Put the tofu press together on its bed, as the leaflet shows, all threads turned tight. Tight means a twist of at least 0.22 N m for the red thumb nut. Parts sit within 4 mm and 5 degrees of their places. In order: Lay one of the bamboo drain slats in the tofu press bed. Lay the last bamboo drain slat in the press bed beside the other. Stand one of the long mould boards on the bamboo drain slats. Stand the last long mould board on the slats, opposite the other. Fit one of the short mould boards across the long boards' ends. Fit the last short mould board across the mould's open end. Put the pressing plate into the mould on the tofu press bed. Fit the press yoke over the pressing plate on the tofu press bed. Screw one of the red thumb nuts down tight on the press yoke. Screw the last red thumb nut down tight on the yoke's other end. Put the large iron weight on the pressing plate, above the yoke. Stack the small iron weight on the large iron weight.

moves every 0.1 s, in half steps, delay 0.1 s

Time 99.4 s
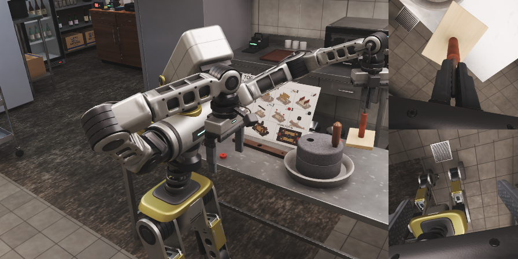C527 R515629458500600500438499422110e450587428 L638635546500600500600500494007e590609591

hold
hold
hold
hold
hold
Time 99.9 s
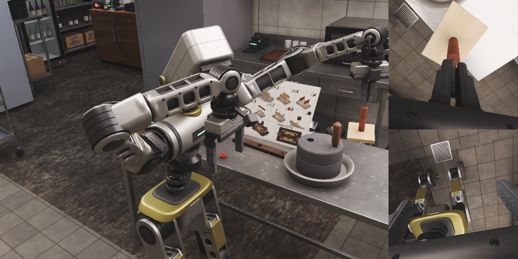C527 R515629458500600500438500421110e450587428 L638631546500600500600500498007e590607591

B497500505
B492500513
B487500523
B482499532
R500500502 L499498504 B476499541
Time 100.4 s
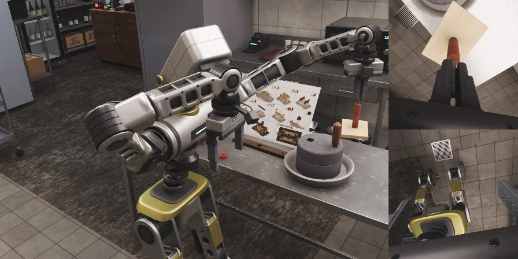C527 R516629463500600500443500418110e453587430 L633631559500600500600500504007e582607600

B472499549
B468499556
R500498502 L498498502 B464498562
L498498502 B461497568
B458497573
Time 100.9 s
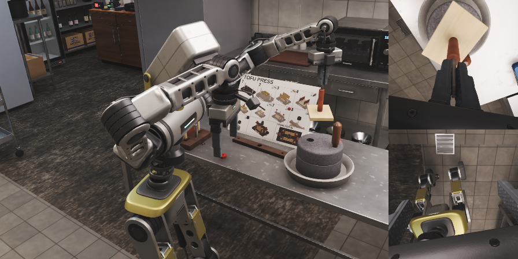C527 R516628482500600499462499407110e461587436 L609631602500600500597500525007e550607631

L498498502500498500500 B456497577
R500500502 B455497579
B454496581
B454496581
B455497580
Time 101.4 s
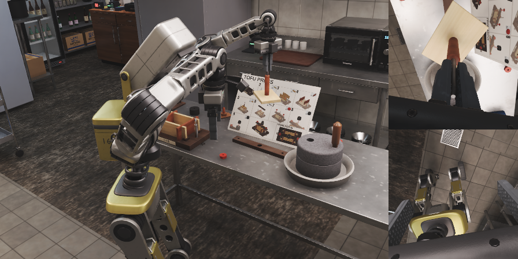C527 R508628508500600499492499400110e470586447 L561631650501600500584500554007e496607660

B456497578
B457497575
B459497571
B462498566
B466498560
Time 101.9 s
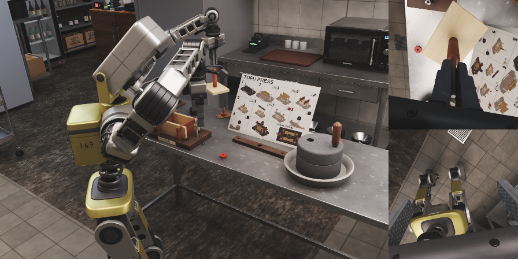C527 R494628528500600499520499402110e475586460 L506631679501600500566499575007e442607671

R502502498 L502500498 B470498553
B474499545
B479500537
L504500499 B484500528
R502500498 B490499519
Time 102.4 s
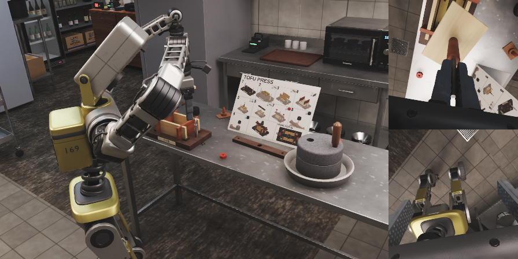C527 R484629538500600500535499406110e476587467 L472631689501600500553499585007e409607671

B495500510
L505498497500502500500
hold
hold
hold
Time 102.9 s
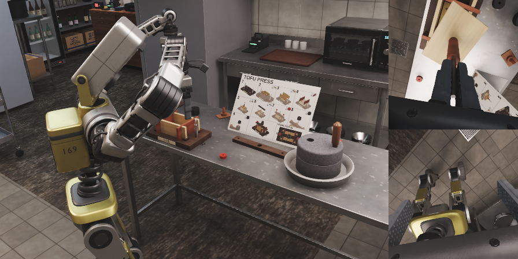C527 R484629539500600500537500407110e477587468 L469631689501600500552500585007e406607670

hold
hold
L500502500
L498520498500496500500
L498542498500492500500e480508508
L496560497500488500500e473516511
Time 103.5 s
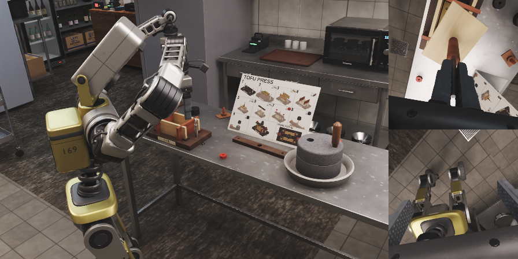C527 R484628538500600500537500407110e477587468 L469636689500600500550499587007e404608671

L497570495498486500500e473524513
L495580495498484500500
L497580495500484500500
L497572495500486500500
L497564495500488500500
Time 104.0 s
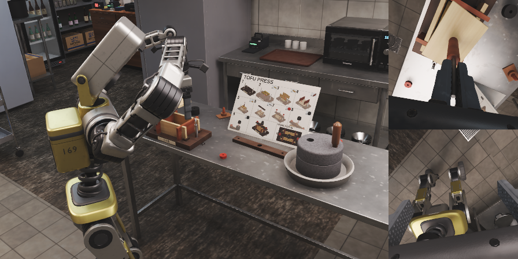C527 R484629539500600500537500407110e477587468 L468655688501600500539500592007e398616675

L496554497500490500500
L496546497498490500500
L498536498498492500500
L498528498500494500500
L498516498
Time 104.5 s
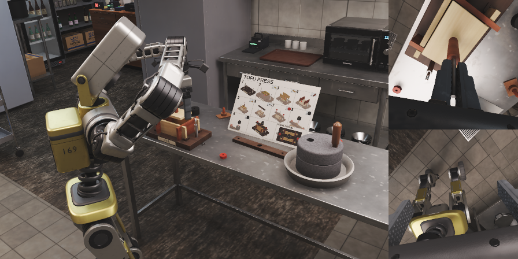C527 R484629539500600500537500407110e477587468 L467668687501600499530500595007e396621676

hold
hold
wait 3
L502498500
hold
hold
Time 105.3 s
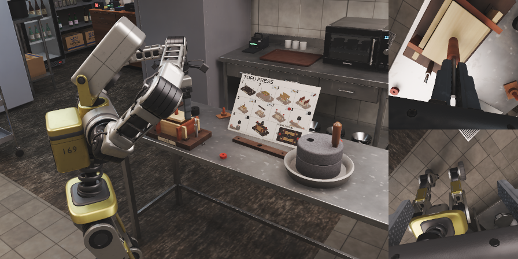C527 R484629538500600500537500407110e477587468 L468669687501600500529500596007e396621676

L500498500
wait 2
L500504500
L500508500
L498512500
L498512500
L498510500
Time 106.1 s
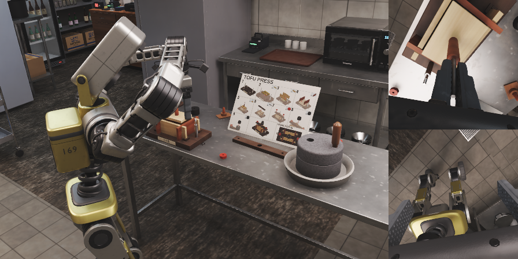C527 R484629539500600500537500407110e477587468 L467671687501600500530500596007e396622676

L500510500
L500512500
L500512500
L500510500
L500510500
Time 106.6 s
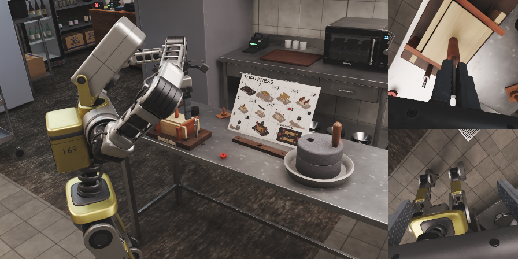C527 R484629539500600500537500407110e477587468 L467674687501600500530500596007e396623677

L500510500
L500510500
L500510500
L498512500
L498510500
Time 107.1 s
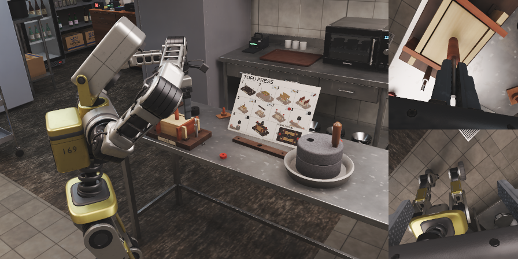C527 R484629538500600500537500407110e477587468 L467677687501600500530500596007e395624677

L500510500
L502510500
L500510500
L500510498
L500512498
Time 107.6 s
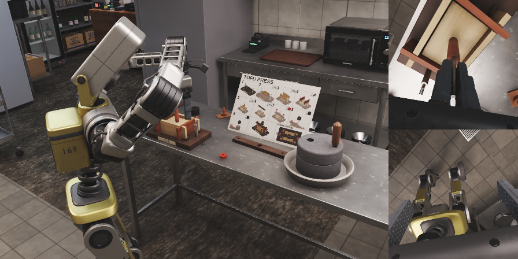C527 R484629538500600500537500407110e477587468 L467680687501600500530500596007e395625677

L500512500
L500510500
L500510500
L500510500
L500510500
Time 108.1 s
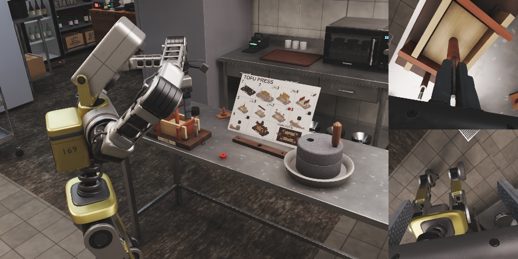C527 R484629538500600500537500407110e477587468 L467684687501600500529500596007e395626677

L500510500
L500510500
L500508500
L500508500
hold
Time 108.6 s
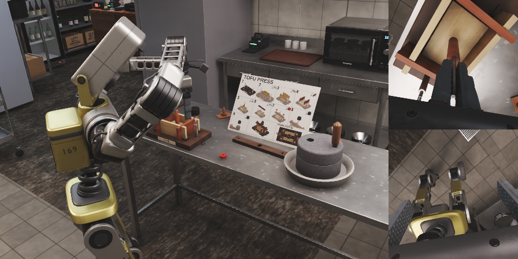C527 R484629538500600500537500407110e477587468 L467686687501600500530500596007e396626677

hold
L498504500500500500540
L498504500500500500540
L500502500500500500540
L502500500500500500516
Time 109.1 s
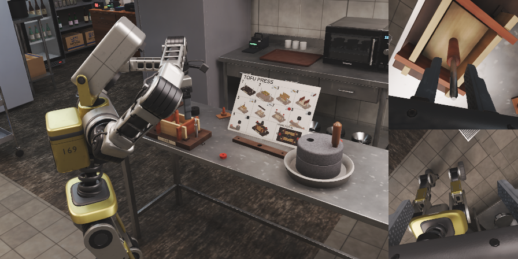C527 R484629538500600500537500407110e477587468 L467687687501600500530500596047e396626677

hold
L500500500
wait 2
L500498500
L500484500e498486498
L502464500e496484497
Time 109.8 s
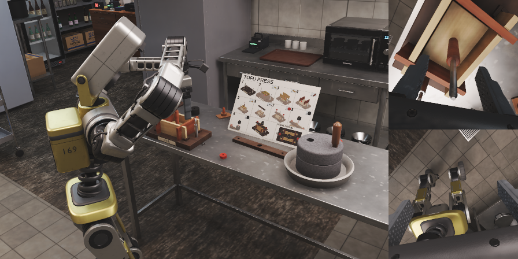C527 R484629538500600500537500407110e477587468 L467687687501600500529500596062e396625677

L502446500e498486498
L500438500e501480496
L505438497e505478495
L513444495
L522458490500498500500
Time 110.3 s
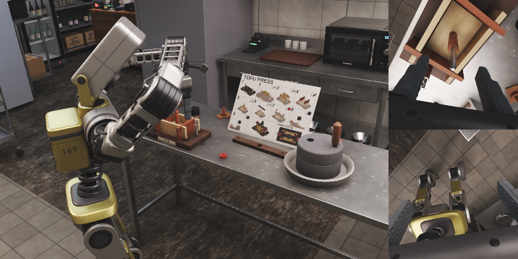C527 R484629538500600500537500407110e477587468 L468672686501600500530500596062e397620676

L529474488
L524486491500498500500
hold
hold
hold
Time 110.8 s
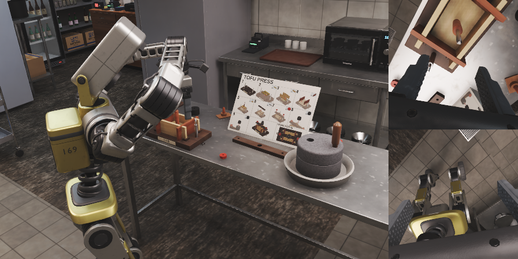C527 R484629538500600500537500407110e477587468 L473666684501600500528500596062e402618675

hold
hold
L500502500
hold
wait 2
B504500495
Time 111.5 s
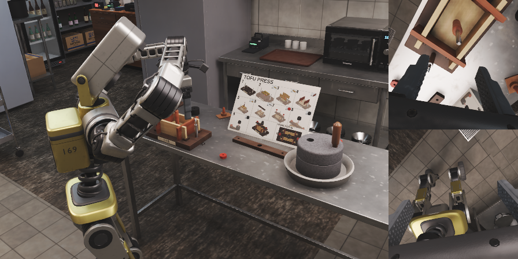C527 R484629538500600500537500407110e477587468 L473667684501600500528500596062e402618675

B512500483
B522499467
L506502499 B532499453
R505502497 B540498442
B545497435
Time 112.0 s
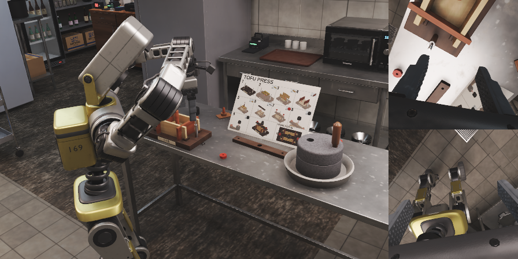C527 R492628533500600500526500403110e478587462 L498667679501600500539500592062e432618677

L502500498 B547497430
B548497429
B546497432
L500500500 B542497438
B535498448
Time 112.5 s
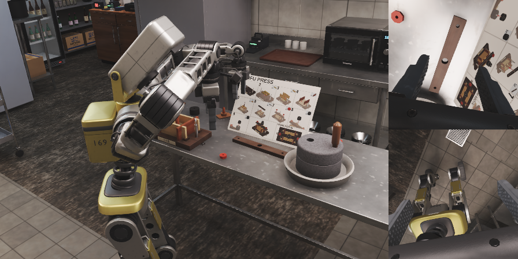C527 R512629513500600500498500400110e478587451 L558667652501600500563500578062e488618671

B527499460
B517500475
R497498504 L495498503 B506500490
L495498505
hold
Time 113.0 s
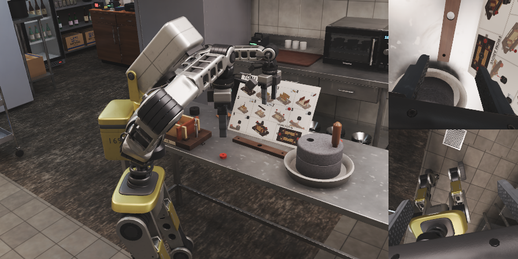C527 R516629507500600500490500401110e477587447 L574667641500600500569500572062e506618666

hold
hold
hold
hold
L503520495
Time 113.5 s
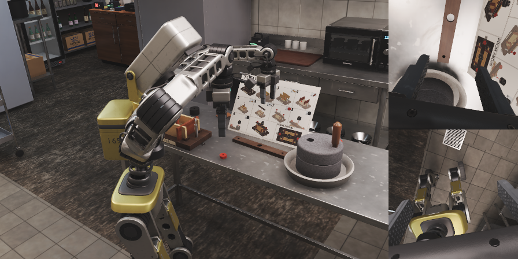C527 R516628507500600500490500401110e477587447 L573667642501600499569500572062e505618666

L508542489
L513560484
L514572480500498500500
L517584477
L519590475500498500500
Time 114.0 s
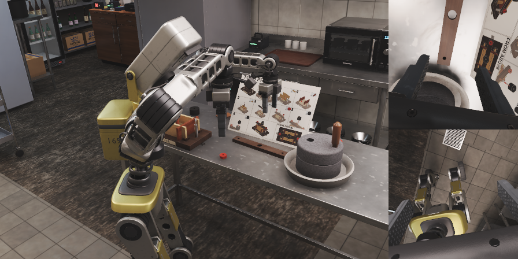C527 R516628507500600500490500401110e477587447 L576681638501600500568500573062e510623664

L519586477500498500500
L515580479500498500500
L514572480e525518479
L514564482
L511552484500498500500
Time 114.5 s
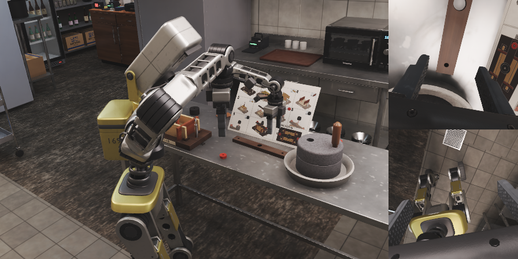C527 R516629507500600500490500401110e477587448 L581703632500600500567500574062e517630658

L509546488
L508536491
L506528493
L503514495
hold
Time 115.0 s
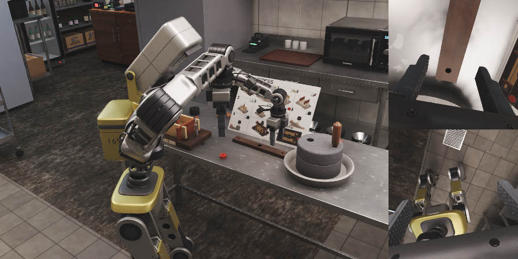C527 R516628507500600500490500401110e477587448 L583713629500600500567500574062e520634655

L500500500
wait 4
L498498500
hold
hold
hold
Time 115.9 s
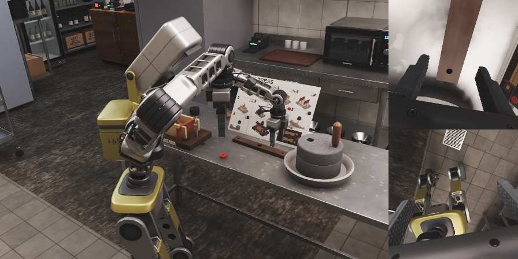C527 R516628507500600500490500401110e477587448 L583713629500600500567500575062e520634655

L495516505
L490530510
L487540512
L490540508
L493536507
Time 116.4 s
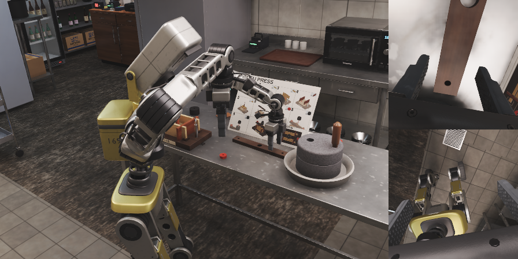C527 R516628507500600500490500401110e477587448 L580721631500600500567500574062e519637656

L497530504
L498524502
L500520500
L500512500
hold
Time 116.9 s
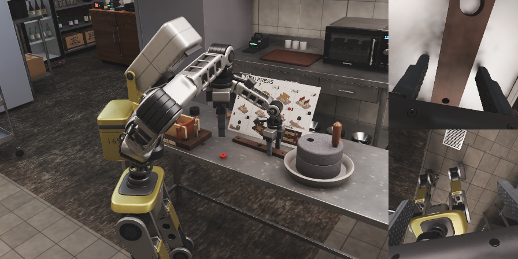C527 R516628507500600500490500401110e477587448 L580727631500600500567500575062e520640655

hold
hold
L500500500500500500466
hold
hold
hold
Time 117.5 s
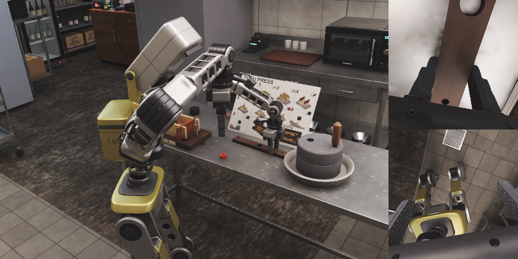C527 R516628507500600500490500401110e477587448 L580727631500600500567500575039e520640655

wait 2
L500490500
L500470500
L498450502500502500500
L495438505500504500500
L492426509500508500500
L487414512500512500500e477460522
